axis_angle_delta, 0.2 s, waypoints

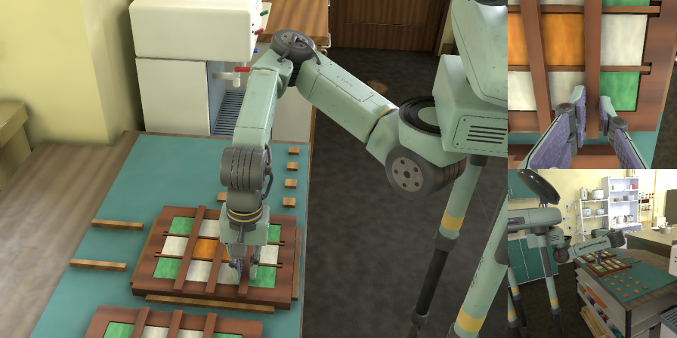R 537 159 819, 0 -1 -100, -100 -7 0, 15. Base. Camera 401 808 1557, 15 -79 -60, -98 -18 0

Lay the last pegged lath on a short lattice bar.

position: 0.0 0.0 -0.5; rotation: -0.70 -0.65 0.30 0.1; gripper: 0.0
base: 0.0 0.0 0.0
